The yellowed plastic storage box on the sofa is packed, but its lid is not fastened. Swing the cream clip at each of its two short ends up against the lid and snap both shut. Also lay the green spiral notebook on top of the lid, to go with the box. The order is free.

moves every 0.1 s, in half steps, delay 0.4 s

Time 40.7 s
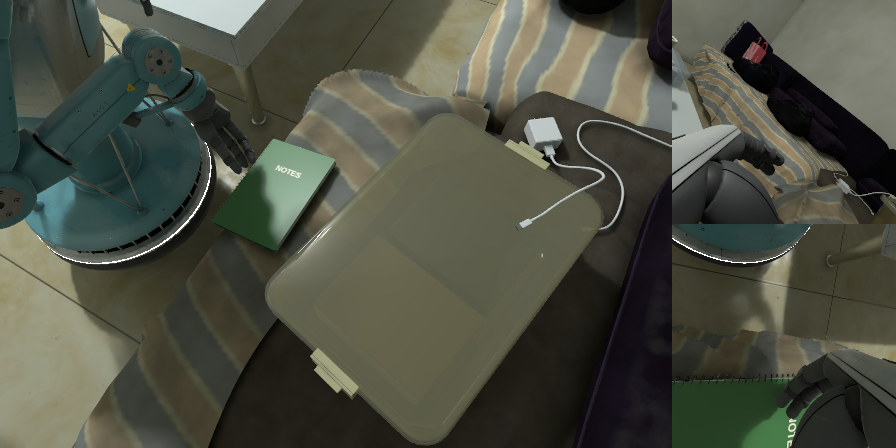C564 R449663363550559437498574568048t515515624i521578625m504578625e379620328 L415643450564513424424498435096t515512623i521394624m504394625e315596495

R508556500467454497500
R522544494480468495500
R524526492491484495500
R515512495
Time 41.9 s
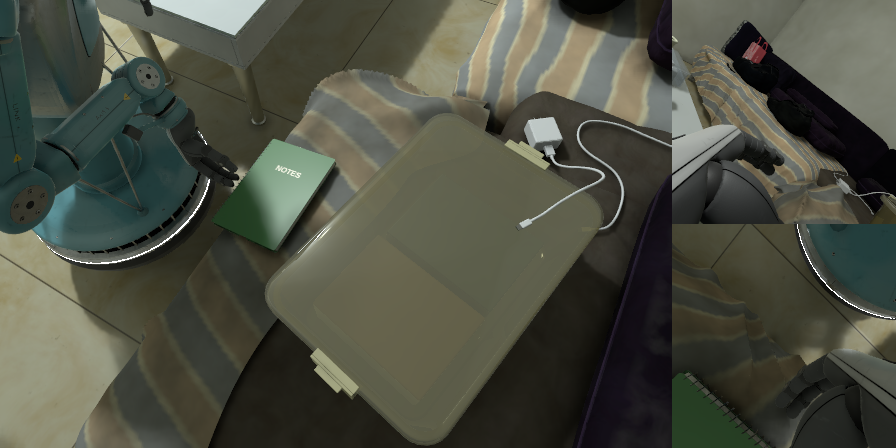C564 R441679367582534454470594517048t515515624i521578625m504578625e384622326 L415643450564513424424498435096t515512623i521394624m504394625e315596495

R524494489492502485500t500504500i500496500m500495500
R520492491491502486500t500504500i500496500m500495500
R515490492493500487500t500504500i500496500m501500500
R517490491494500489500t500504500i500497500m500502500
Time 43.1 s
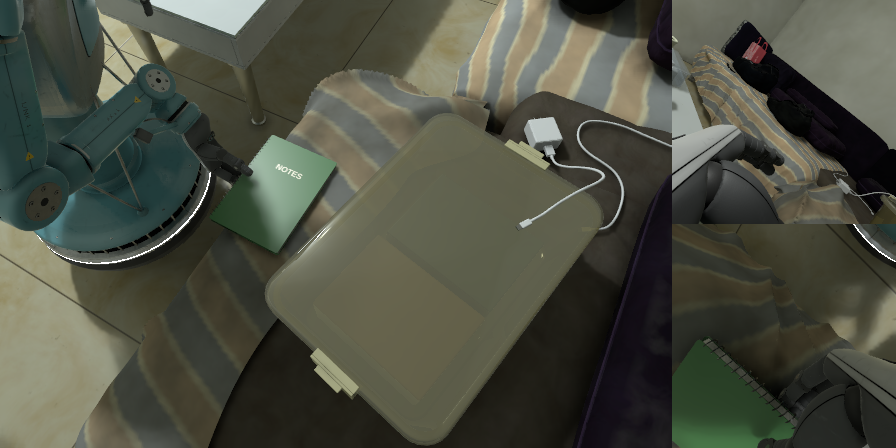C564 R451675363586512450490599506022t516529624i521566625m504567624e387624328 L415643450564513424424498435096t515512623i521394624m504394625e315596495

Rt500504500i500501500
Rt500504500
Rt500504500
Rt500504500
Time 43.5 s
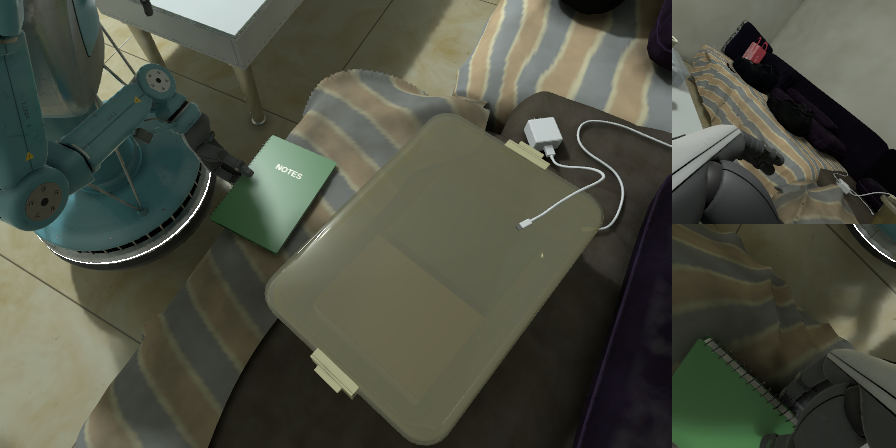C564 R451675363586512450490599506019t515534624i521568625m504567624e387624328 L415643450564513424424498435096t515512623i521394624m504394625e315596495

Rt500504500
R505498494497500497500t500504500
R507482493496502493500t500503498i500497499m500500501
R508464491494502492500t502517492i500488497m500495499
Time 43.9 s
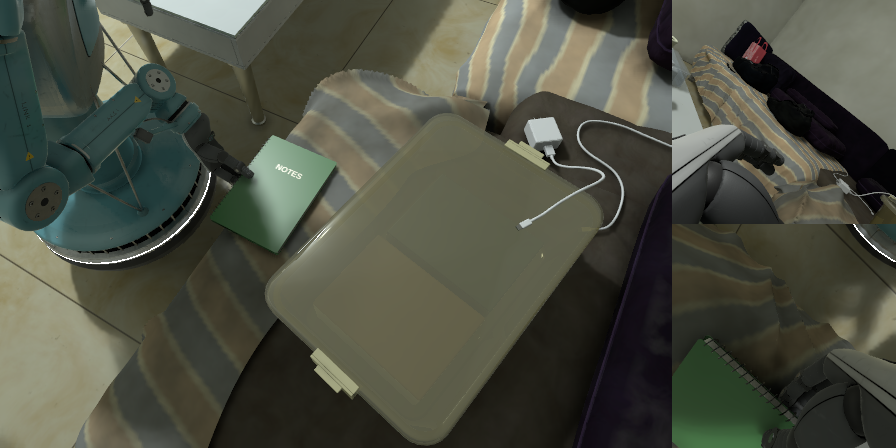C564 R451675363586512450490599506015t515538624i521569625m504567624e387624328 L415643450564513424424498435096t515512623i521394624m504394625e315596495

R508454494494500492500t504530483i499478493m500488496
R506450497494500492500t505534479i499474490m500486494
R506452497495500490500
R506458497495500490500
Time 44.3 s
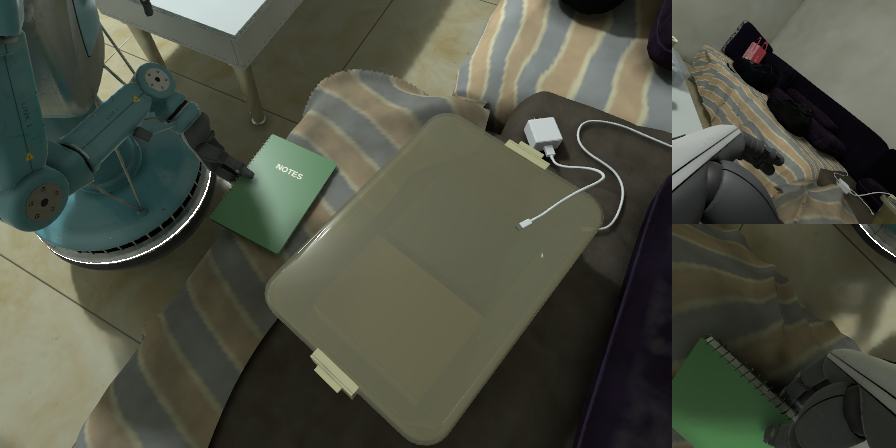C564 R452673363586509449492600504011t515543624i521569625m504569625e387624328 L415643450564513424424498435096t515512623i521394624m504394625e315596495

R503474497496500493500m501489496
hold
R500498500
hold
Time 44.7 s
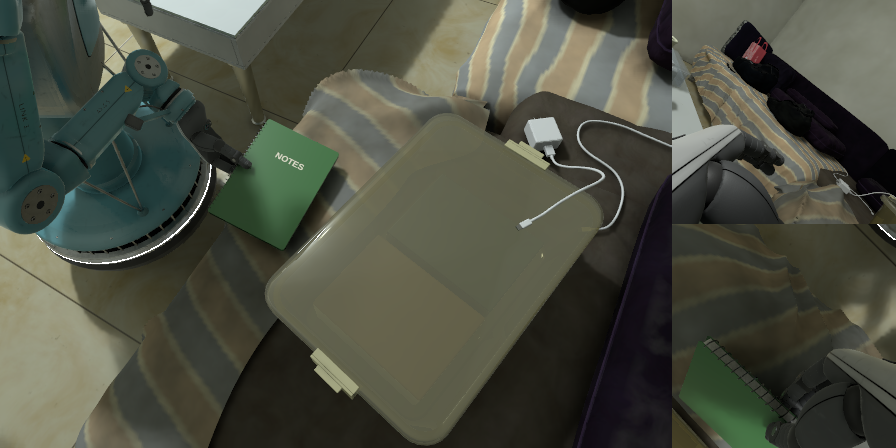C564 R453663362586502449498600501007t516544623i519566624m504566624e387623326 L415643450564513424424498435096t515512623i521394624m504394625e315596495

hold
hold
R500494500 L500496500
R501482501500500497500e485486508 L500484500e499490504
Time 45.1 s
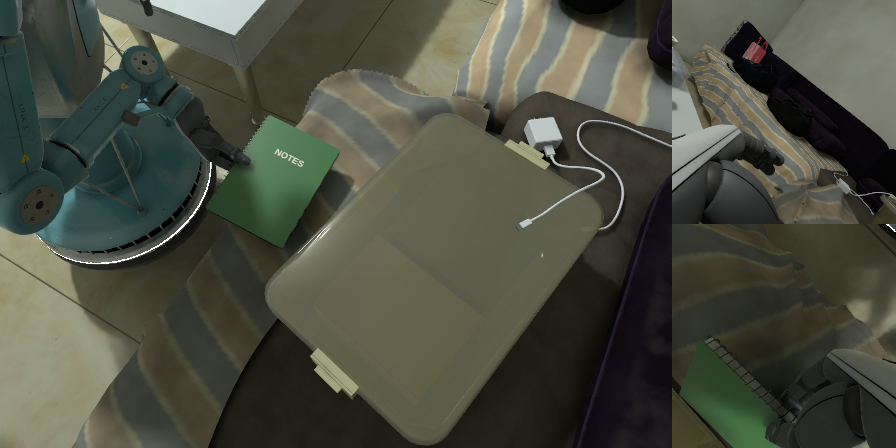C564 R453660361586500449500600500007t516545623i519566624m504566624e387623326 L415643450564513424424498435096t515512623i521394624m504394625e315596495

R501466501e474470514 L500466500501500499500e496478507
R499450501e469460515 L500452500500500497500e493468507
R500442500499500499500e472458512 L500444500e489462506
R500444500e475460509 L500444500e487460502
